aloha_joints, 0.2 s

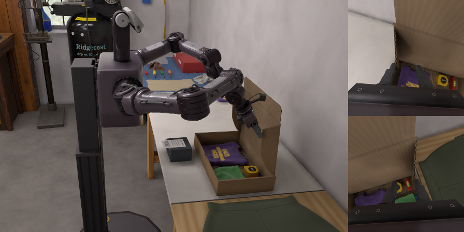R joints 111 50 -103 102 -72 -17 152, 617 -241 278, 58 -8 -81, -20 -98 -5, 40. L joints 110 21 -101 92 -79 -17 173, 615 76 280, 59 9 -81, 21 -98 4, 46. Torso joints 737. Base. Camera 47 -1327 902, 16 89 -43, 99 -16 4
[1.928, 0.374, -1.766, 1.613, -1.371, -0.298, 3.019, 0.42, 1.944, 0.865, -1.795, 1.780, -1.255, -0.294, 2.661, 0.36, 0.737, 0.000, 0.000, 0.000]

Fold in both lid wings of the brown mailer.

[1.926, 0.391, -1.767, 1.634, -1.367, -0.301, 3.013, 0.51, 1.943, 0.881, -1.794, 1.793, -1.255, -0.296, 2.659, 0.51, 0.737, 0.000, 0.000, 0.000]
